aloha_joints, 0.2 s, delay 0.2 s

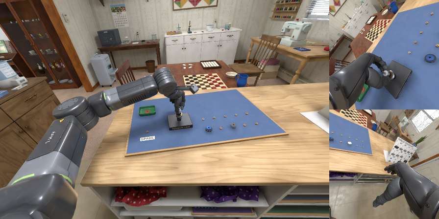R joints 9 130 28 120 111 -62 47, 428 -264 300, 0 0 -100, 100 0 0, 96, tips 15 -12 123, 21 106 124, 4 106 125, -13 107 122, -28 104 102. L joints 95 52 -78 95 59 -75 51, 621 286 105, 0 0 -100, -99 -13 0, 24, tips 15 -28 124, 24 -66 125, 6 -67 125, -10 -41 59, -22 -40 54. Torso joints 191. Base. Head 31 29. Camera 160 53 492, 66 46 -60, 52 -85 -8
[1.659, 0.905, -1.361, 1.652, 1.036, -1.313, 0.899, 0.25, 0.015, -0.028, 0.124, 0.024, -0.066, 0.125, 0.006, -0.067, 0.125, -0.010, -0.041, 0.059, -0.022, -0.040, 0.054, 0.152, 2.262, 0.489, 2.092, 1.941, -1.080, 0.815, 1.00, 0.015, -0.012, 0.123, 0.021, 0.106, 0.124, 0.004, 0.106, 0.125, -0.013, 0.107, 0.122, -0.028, 0.104, 0.102, 0.191, 0.000, 0.000, 0.000, 0.550, 0.500]

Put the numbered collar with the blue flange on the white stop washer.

[1.715, 0.900, -1.376, 1.644, 1.074, -1.337, 0.889, 0.26, 0.015, -0.027, 0.124, 0.024, -0.067, 0.125, 0.006, -0.067, 0.125, -0.010, -0.040, 0.065, -0.021, -0.040, 0.059, 0.153, 2.261, 0.490, 2.091, 1.942, -1.081, 0.814, 1.00, 0.015, -0.012, 0.123, 0.021, 0.106, 0.124, 0.004, 0.106, 0.125, -0.013, 0.107, 0.122, -0.028, 0.104, 0.102, 0.191, 0.000, 0.000, 0.000, 0.549, 0.500]
